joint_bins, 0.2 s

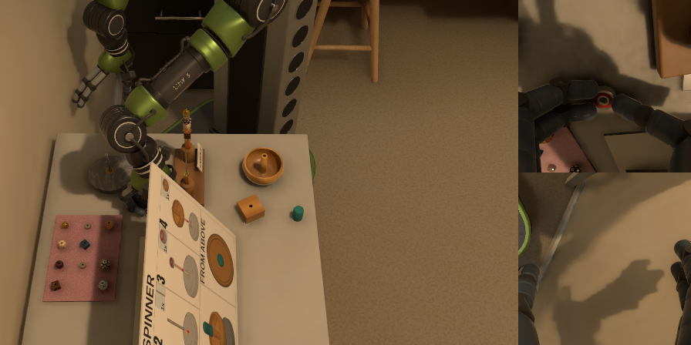R joints -14 -13 56 10 -52 14, 288 -173 661, 49 0 -87, 86 -15 49, 126, tips 0 -75 146, 12 74 147, -12 74 147. L joints -7 9 59 -32 -83 -48, 482 226 783, 15 -5 -99, -39 91 -10, 11, tips 0 15 129, 12 -14 131, -12 -14 131. Torso joints 797. Base. Camera 900 814 1961, -46 -35 -82, -67 74 6

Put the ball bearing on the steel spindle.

128 128 128 128 128 128 255 128 128 128 128 128 128 128 128 128 128 125 136 128 123 125 0 128 128 128 128 128 128 128 128 128 128 128 128 128
